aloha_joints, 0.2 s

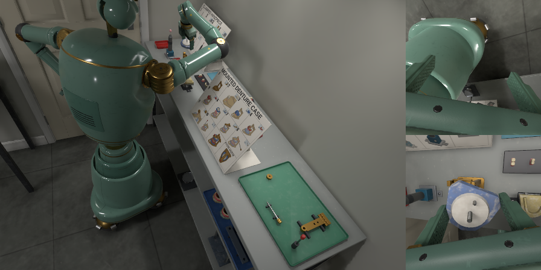R joints 111 28 -83 95 -131 112 59, 566 -102 1056, 30 6 -95, -45 -87 -19, 75. L joints -17 85 -52 125 -156 33 -23, 113 339 650, -8 -26 -96, 96 24 -15, 110. Torso joints 260. Base. Camera -645 -722 1744, 65 23 -72, 45 -89 11
[-0.305, 1.491, -0.904, 2.188, -2.714, 0.569, -0.397, 1.00, 1.939, 0.492, -1.440, 1.653, -2.290, 1.949, 1.026, 0.68, 0.260, 0.000, 0.000, 0.000]

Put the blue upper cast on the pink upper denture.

[-0.305, 1.491, -0.904, 2.188, -2.714, 0.567, -0.396, 1.00, 1.909, 0.352, -1.524, 1.554, -2.284, 1.907, 0.872, 0.59, 0.260, 0.000, 0.000, 0.000]
